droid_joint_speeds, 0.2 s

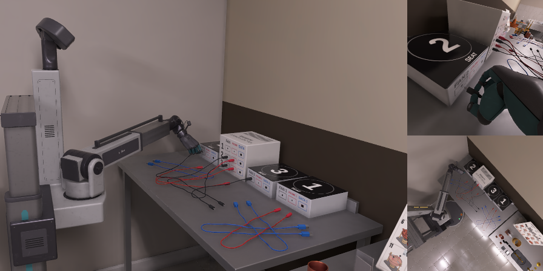R joints -38 95 238 -41 -88 121, 736 368 31, 40 15 -90, 25 -97 -5, 0, tips 18 36 104, 20 59 104, 7 32 69, -8 29 64, -17 31 56. Torso joints 452. Base. Camera -127 -1646 683, 40 89 -24, 92 -40 3

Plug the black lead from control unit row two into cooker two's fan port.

[0.01, 0.00, 0.029, -0.01, -0.01, 0.02, 1.00, 0.000, 0.000, 0.000, 0.000, 0.000, 0.000, 0.000, 0.000, 0.000, 0.000, 0.000, 0.000, 0.000, 0.000, 0.000, 0.000, 0.000, 0.000, 0.00]
